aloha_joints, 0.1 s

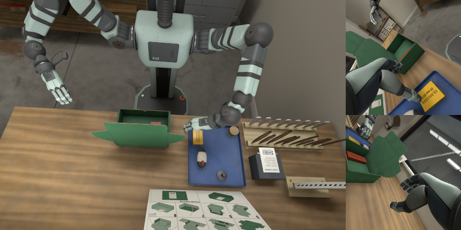R joints 170 23 -60 114 -70 -25 -54, 407 -377 1032, 34 25 -91, 75 51 42, 46, tips 13 10 104, 17 69 105, 4 68 106, -10 69 102. L joints 145 25 9 99 -18 -49 -82, 479 166 941, 0 -1 -100, 0 100 -1, 79, tips 13 6 104, 18 -85 105, 3 -85 106, -11 -85 102. Torso joints 629. Base. Camera 759 14 1687, -41 6 -91, -3 100 7
[2.536, 0.434, 0.157, 1.724, -0.318, -0.861, -1.435, 0.98, 0.013, 0.006, 0.104, 0.018, -0.085, 0.105, 0.003, -0.085, 0.106, -0.011, -0.085, 0.102, 2.964, 0.406, -1.050, 1.995, -1.230, -0.430, -0.950, 0.57, 0.013, 0.010, 0.104, 0.017, 0.069, 0.105, 0.004, 0.068, 0.106, -0.010, 0.069, 0.102, 0.629, 0.000, 0.000, 0.000]

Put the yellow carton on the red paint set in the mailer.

[2.497, 0.463, 0.108, 1.665, -0.334, -0.904, -1.488, 0.98, 0.013, 0.007, 0.105, 0.018, -0.085, 0.105, 0.003, -0.085, 0.106, -0.010, -0.085, 0.102, 2.964, 0.407, -1.051, 1.993, -1.230, -0.431, -0.949, 0.57, 0.013, 0.010, 0.104, 0.018, 0.068, 0.106, 0.004, 0.068, 0.106, -0.010, 0.069, 0.102, 0.629, 0.000, 0.000, 0.000]
